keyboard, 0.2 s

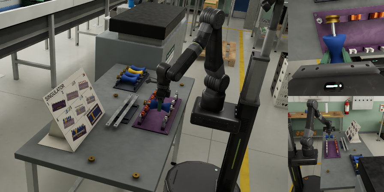R 166 801 1492, 0 100 0, 27 0 96, 34. Base. Camera 916, 4 44 90, 100 -9 0

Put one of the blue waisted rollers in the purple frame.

> a9 f11 w2 x10
